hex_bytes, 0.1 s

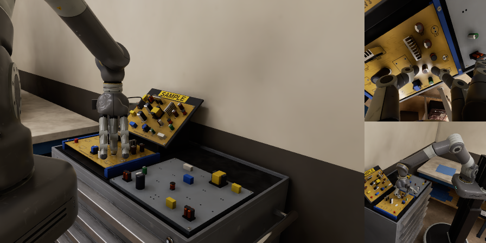R -205 330 879, 2 100 -7, 25 -7 -97, 29, tips 0 -27 176, 30 119 162, 0 25 178, -30 121 160. Base. Camera 378, 1 26 97, 100 -5 0

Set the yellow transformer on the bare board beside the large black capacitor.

8108117AD7F17FD7F2CEA800800800800800800800800800800800800800800800
